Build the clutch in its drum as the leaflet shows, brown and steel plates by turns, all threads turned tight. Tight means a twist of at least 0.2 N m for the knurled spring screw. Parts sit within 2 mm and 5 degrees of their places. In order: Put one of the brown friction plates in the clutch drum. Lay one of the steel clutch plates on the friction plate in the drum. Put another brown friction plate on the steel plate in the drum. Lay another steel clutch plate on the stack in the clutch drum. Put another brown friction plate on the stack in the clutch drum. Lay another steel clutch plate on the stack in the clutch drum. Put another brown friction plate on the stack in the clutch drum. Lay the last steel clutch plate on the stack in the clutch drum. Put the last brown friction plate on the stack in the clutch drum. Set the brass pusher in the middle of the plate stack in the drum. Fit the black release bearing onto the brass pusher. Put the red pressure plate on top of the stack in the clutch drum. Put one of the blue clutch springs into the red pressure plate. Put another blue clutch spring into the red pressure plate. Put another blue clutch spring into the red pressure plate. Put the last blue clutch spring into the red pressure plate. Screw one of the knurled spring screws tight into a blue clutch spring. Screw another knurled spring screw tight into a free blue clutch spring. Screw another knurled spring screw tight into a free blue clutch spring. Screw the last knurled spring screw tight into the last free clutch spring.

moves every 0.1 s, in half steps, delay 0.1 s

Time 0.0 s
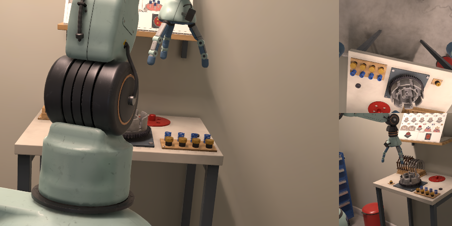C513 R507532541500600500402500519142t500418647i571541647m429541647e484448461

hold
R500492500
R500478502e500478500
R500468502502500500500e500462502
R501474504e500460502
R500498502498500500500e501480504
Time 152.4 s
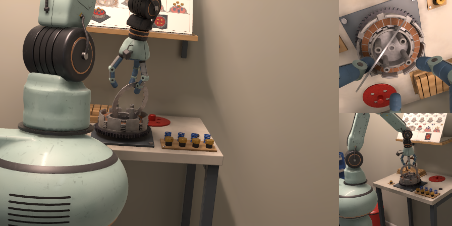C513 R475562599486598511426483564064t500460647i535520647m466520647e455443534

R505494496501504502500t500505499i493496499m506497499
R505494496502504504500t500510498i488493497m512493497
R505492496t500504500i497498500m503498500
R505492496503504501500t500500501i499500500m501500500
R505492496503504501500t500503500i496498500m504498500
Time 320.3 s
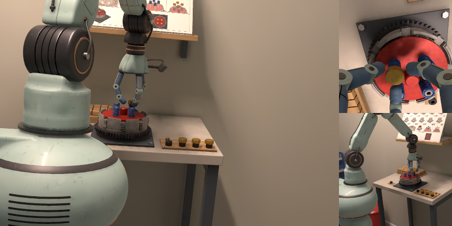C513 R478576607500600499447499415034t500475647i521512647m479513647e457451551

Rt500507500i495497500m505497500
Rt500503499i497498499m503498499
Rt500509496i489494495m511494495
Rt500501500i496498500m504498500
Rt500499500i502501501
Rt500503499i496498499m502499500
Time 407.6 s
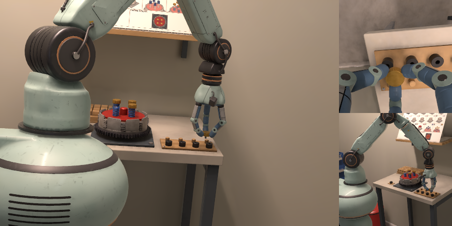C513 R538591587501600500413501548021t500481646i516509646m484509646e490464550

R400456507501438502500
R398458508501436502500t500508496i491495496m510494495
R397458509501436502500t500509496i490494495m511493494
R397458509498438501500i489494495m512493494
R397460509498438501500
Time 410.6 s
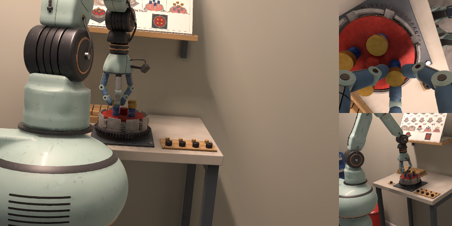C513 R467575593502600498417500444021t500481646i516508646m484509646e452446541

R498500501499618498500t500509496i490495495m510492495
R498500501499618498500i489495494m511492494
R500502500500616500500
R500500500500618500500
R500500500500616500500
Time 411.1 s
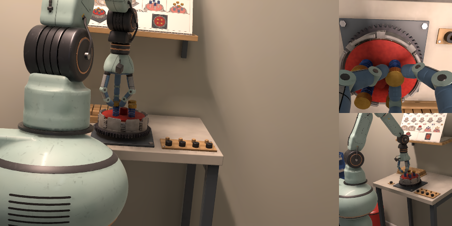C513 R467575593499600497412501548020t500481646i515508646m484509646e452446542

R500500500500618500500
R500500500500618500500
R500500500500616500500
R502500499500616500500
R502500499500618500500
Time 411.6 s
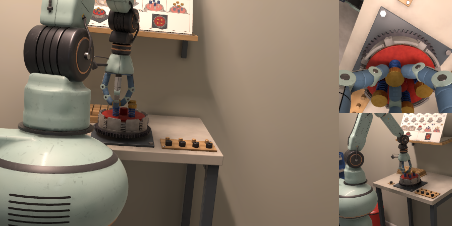C513 R467575593498600499502501600020t500481645i515508645m484509646e452446542

R500500500500618500500
R500500500500616500500
R502500499500618500500
R500500500500616500500
R500500500500618500500
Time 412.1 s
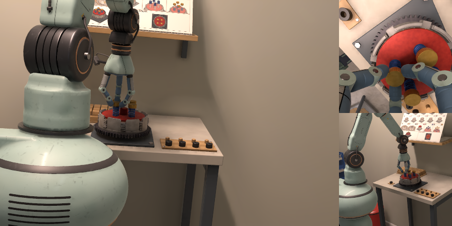C513 R467576593498600502590501544020t500481645i515508645m484509646e452445541

R500500500500618500500t500509496m510491495
R500500500500616500500
R499500498500616500500
R499502498499616498500
R500502500499616498500
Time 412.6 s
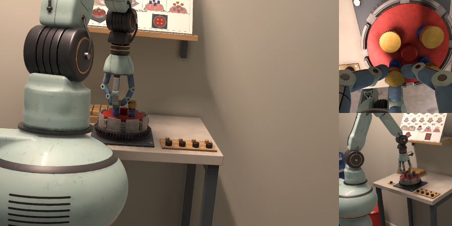C513 R467576593500600502580501440020t500481645i515508645m484508646e452445540

R500500500500616500500
R499500498500610500500
R500502500500568500500
R500502500500526500500
hold
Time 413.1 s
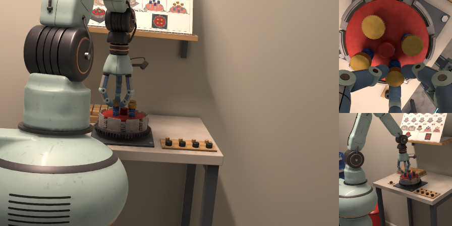C513 R467576593502600500499500400020t500481645i515508645m484508646e452445541

hold
R500496500499492503500t500507497i493496497m508494496
R499490503497478503500t500502499i497499499m503498499
R499486503499440503500t500499500i501500500m499501500
R500482500501402502500t500497500i503501500m498502500
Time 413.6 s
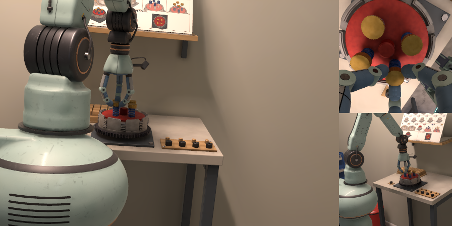C513 R467575593500600499504499400021t500481646i516509646m483508646e452446541

R500488500500386500500t500495500i504501499m496503499
R500498500500382500500t500494501i506503500m494504500
R500502500500382500500
R500500500500382500500
R500500500498382501500t500499500m499501500
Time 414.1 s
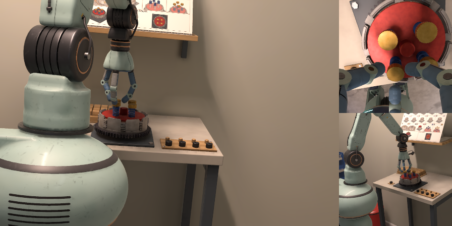C513 R467573593500600500587500451034t500475646i521512646m478512646e451445539

R500500500498384501500t500499500i501501500
R500500500501380502500
R500500500501382502500
R500500500500382500500
R500500500500384500500
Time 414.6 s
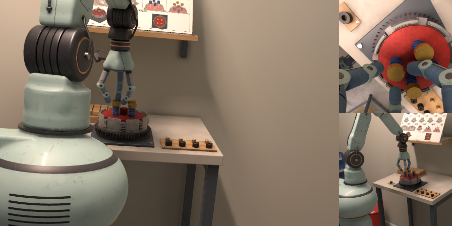C513 R467573593500600500583500556037t500473647i523513646m477513646e451445539

R500500500500380500500
R500500500500380500500
R500500500498382501500
R500500500498382501500
R501500502500382500500
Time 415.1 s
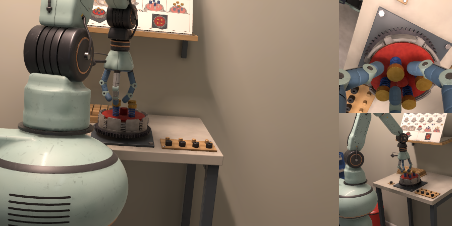C513 R467573593500600499487501599038t500473647i523513646m477513646e451445539

R500500500500382500500
R500500500500384500500
R500500500501382502500
R500500500501382502500t500504499i496498499m504498499
R500502500500382500500t500502500i499499500m502499500
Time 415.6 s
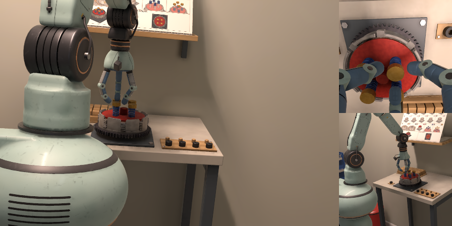C513 R467573593500600500410500544038t500473647i523513646m477513646e451445539

R500506500500382500500t500504499i496498499m505498499
R500510500500380500500t500499501i501501501m499501501
R500512500500380500500i501500501m499501501
R500512500500390500500t500504501i497498501m504498501
R500508500500432500500t500503500i499499500m502499500
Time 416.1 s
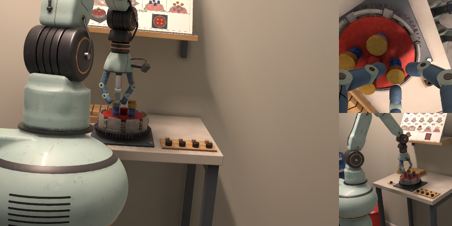C513 R467575593500600499428499431033t500475647i521512646m479512646e452445541

R500504500t500506498i494496498m507496497
Rt500506500i496498500m505497500
R500500500500504500500m503498500
R500500500500512500500t500499500i500501500m499500500
R499502498500526500500t500503497i494497497m505497496
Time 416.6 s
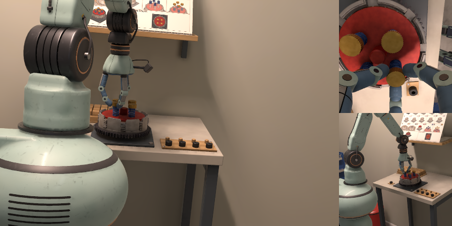C513 R467576593500600499451499413023t500482647i517510647m483510647e452446542

R499502498500562500500t500508495i489494494m511493494
R500500500500598500500t500510495i488493494m512492494
R500500500500614500500
R500498500500620500500
R500498500499620498500
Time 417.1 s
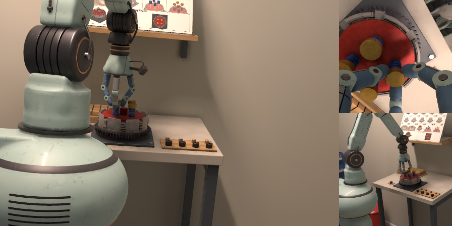C513 R467576593500600500408500461020t500482646i516509645m485509645e452446542

R500500500499618498500
R500500500500620500500
R500498500500620500500
R500498500500620500500
R499500498500616500500
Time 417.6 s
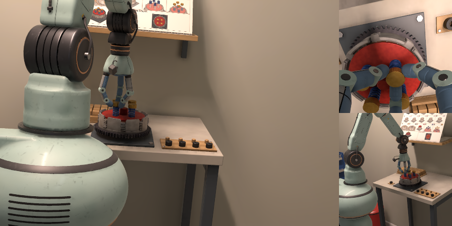C513 R467576593500600499425500566020t500482646i516508645m485509645e452446542

R499500498500620500500
R500500500500618500500
R500500500500618500500
R500498500500616500500
R500500500499618498500
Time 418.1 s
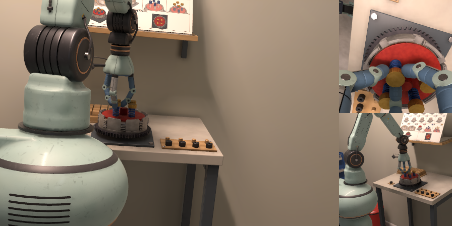C513 R467576593500600500514500599020t500482646i516508645m485509645e452446542

R500500500499620498500
R500498500500618500500
R500500500500618500500
R500500500500620500500
R500500500502618499500
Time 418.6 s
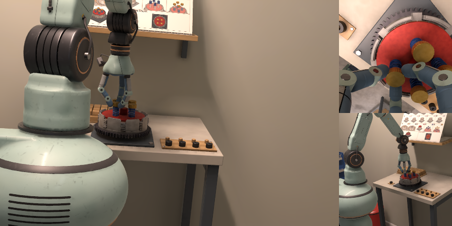C513 R467576593500600499595500532020t500482646i516508645m485509645e452446542

R500500500502618499500
R500500500500618500500
R500500500500620500500i489495494m510492494
R500500500499618498500
R500500500499618498500
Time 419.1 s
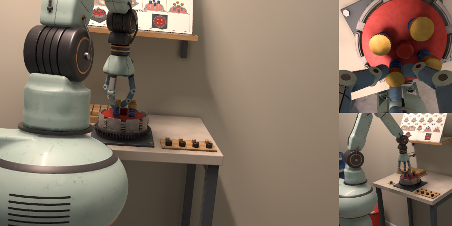C513 R467576593500600500571500429020t500482646i516508645m485509645e452446542

R500500500500612500500
R500500500500570500500
R500500500500524500500
R500500500500504500500
hold
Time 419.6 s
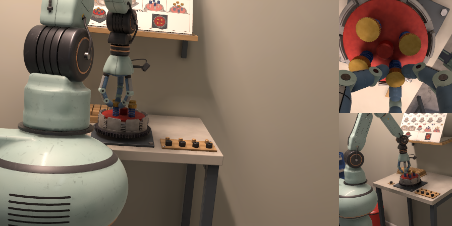C513 R467576593500600499493499400020t500482646i516509645m484509645e452446542

R500498500500498500500t500507497i492496496m508494496
R500494500500492500500t500502499i497498499m503498499
R500488500500478500500t500499500i501500500m499501500
R500484500500440500500t500497500i503501500m497502500
R500484500500402500500t500495500i504502500m496503500
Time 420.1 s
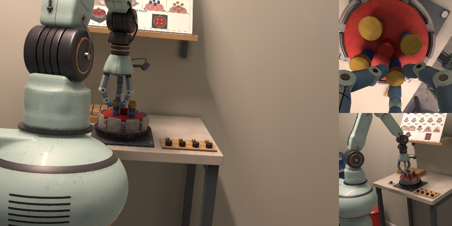C513 R467575593500600499500499400023t500480646i517509646m483509646e452446541

R500490500500384500500t500494500i506504500m494504500
R501496502500380500500i504503501
R501500502500382500500i503502501
R500502500498380501500
R499500498498382501500
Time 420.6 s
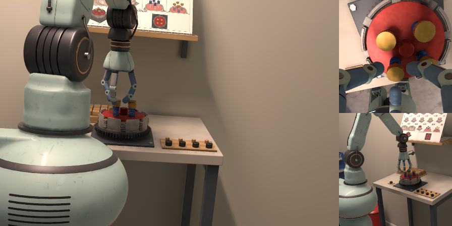C513 R467573593500600500585500448036t500474646i522513646m477513646e451445539

R500500500501380502500
R500500500501380502500
R500500500500382500500
R500500500500380500500
R500500500500380500500
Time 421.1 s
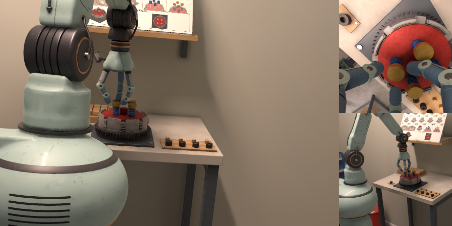C513 R467573593500600500585500553037t500474646i523513647m477513646e451445539

R500500500498380501500
R500500500498382501500
R500500500501382502500
R500500500501380502500
R500500500500380500500
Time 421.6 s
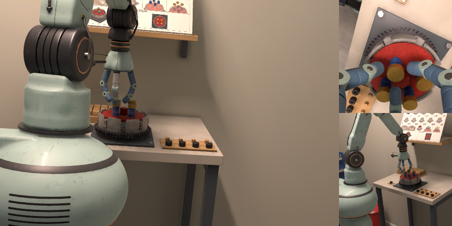C513 R467573593500600500490500599037t500474646i523513647m477513646e451445539

R500500500500382500500
R500500500500380500500
R500500500500382500500t500499500
R500500500500382500500t500503499i495497498m504498499
R500502500500380500500t500502500i499499500m502499500
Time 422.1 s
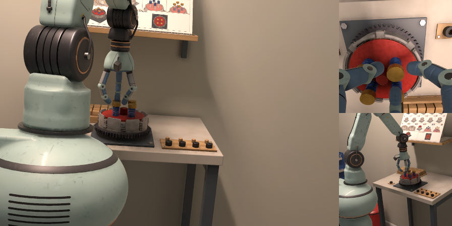C513 R467573593500600500406500534037t500473646i523513647m477513646e451445540

R500506500500380500500t500503499i496498498m504498499
R500510500500382500500t500498501i501501501m499501501
R500512500500380500500t500502500i496498499m504498499
R500514500500388500500t500502501i498499501m502499501
R500508500500430500500t500511501i492495501m508495501
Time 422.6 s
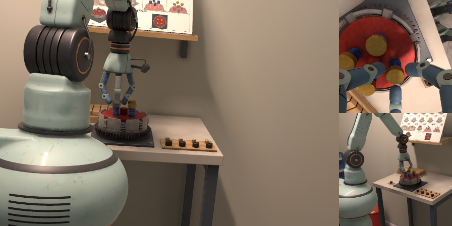C513 R467575593500600499428500431032t500475646i520512646m479512646e452445541

Rt500501500i499499500m501499500
R500500500500498500500t500506497i492495496m508495496
R500502500500506500500t500508495i489493493m511494493
R500500500500512500500m511494495
R500498500500526500500t500507497
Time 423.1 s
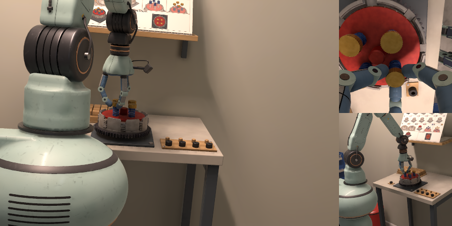C513 R467576593500600499451500413021t500481645i516509646m484509645e452446542

R500498500500562500500i489495495
R500500500500598500500m509494495
R500500500500614500500i488495495m509493495
R500498500500620500500t500508497i487494494m510493494
R500500500500620500500
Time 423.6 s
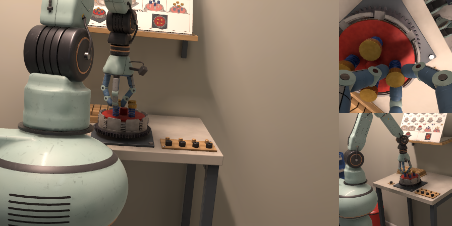C513 R467576593500600499413500451021t500481645i516508645m485509645e452446542

R500500500500618500500
R502500499499618498500i487495494
R502500499499618498500
R500500500500620500500
R500500500500620500500
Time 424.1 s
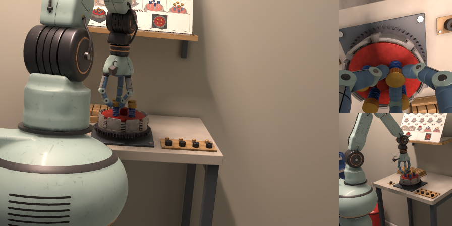C513 R467576593500600499424501565020t500482646i515509646m484509645e452446542

R500500500500620500500
R500500500500616500500
R500500500500620500500
R500500500500618500500
R500500500500616500500
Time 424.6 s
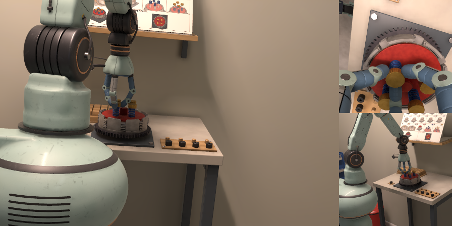C513 R467576593500600499525501597020t500482646i515509646m484509645e452446542

R500500500499620498500
R500500500499618498500
R500500500500618500500
R499500498502620499500
R499500498499616498500
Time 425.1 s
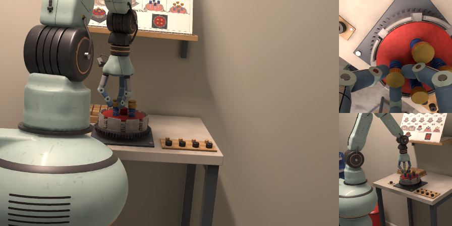C513 R467576593500600499598500521020t500482646i515509646m484509645e452446542

R500500500500618500500
R500500500500618500500
R500500500500618500500
R500500500499618498500
R500500500499618498500
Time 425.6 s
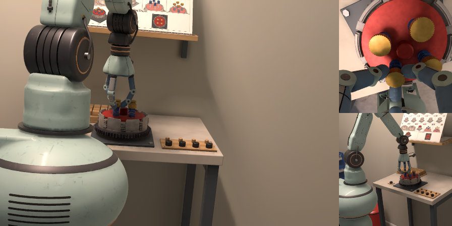C513 R467577593500600500563500422020t500482646i515509646m484509645e452446542

R500500500500608500500
R500500500500568500500
R500500500500526500500
Rt500506497i490495495m509494495
R500500500500500500500
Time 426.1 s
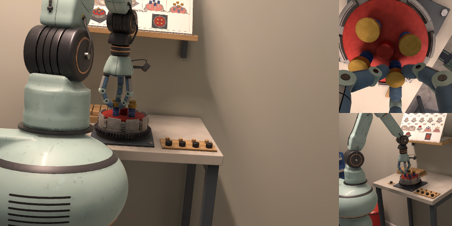C513 R467577593500600499493499400020t500482646i515509646m484509645e452446542

R500498500t500505498i492497496m507495497
R500494500500492500500t500502499i497499499m502498499
R500488500500478500500t500499500i501501500m499501500
R500482500500440500500t500497500i503502500m497502500
R498484501500402500500t500495500i505503500m496503500
R500490500500386500500t500494500i506503500m495504500
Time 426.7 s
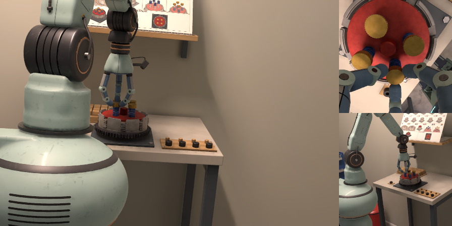C513 R467574593500600499515499401025t500479646i517510646m482510646e452445541

R500498500500382500500
R500500500500380500500t500498501
R500500500500380500500t500499501m499500501
R500500500499380503500i501500501
R500500500499380503500
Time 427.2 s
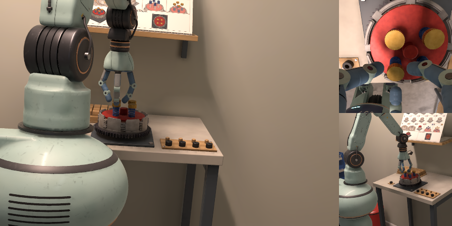C513 R467573593501600500590499457037t500474646i523513646m477514646e451445539

R501500502500382500500
R500500500500382500500
R500500500500382500500
R500500500501380502500
R500500500501382502500
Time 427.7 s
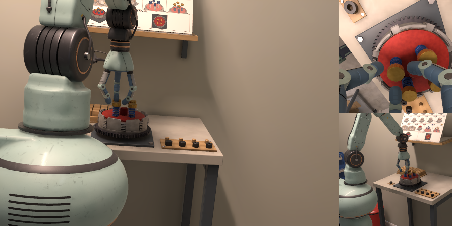C513 R467573593500600499570500571038t500473647i523513647m477513647e451445540

R500500500500384500500
R500500500500380500500
R500500500500380500500
R500500500500380500500
R500500500500380500500
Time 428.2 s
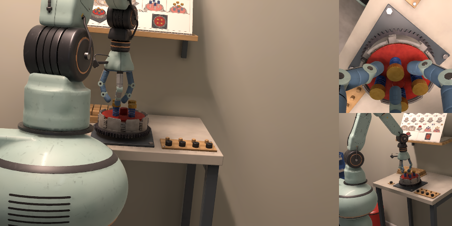C513 R467573593500600500467500595038t500473647i523513647m477513647e452445540

R500500500500380500500
R500500500500384500500t500502499i498499499m502499499
R500500500500382500500t500505499i493496498m506496498
R500502500500380500500t500501500i498499500m501499500
R500506500500382500500t500504499i495497498m505497498
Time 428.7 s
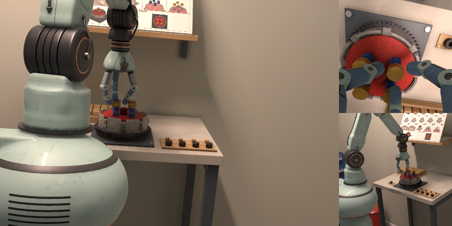C513 R467573593500600500401500512033t500475646i521512646m479512646e452445540

R500510500500380500500t500499501i502501501m498502501
R500512500500382500500
R500514500500390500500t500504500i497498501m503499501
R500510500500430500500t500505500i496498500m508495500
Rt500505500i495498500m504497500
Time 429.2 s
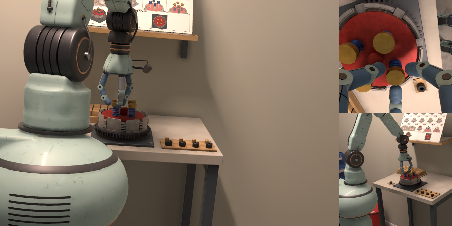C513 R467576593500600499443499418031t500477647i520511647m480512647e452446542

Rt500505500i495498500
R500500500500506500500t500502499i497498499m503498498
R500500500500514500500t500505497i493496496m509495496
R500500500500526500500t500507496i490494494m512493494
R500500500500562500500
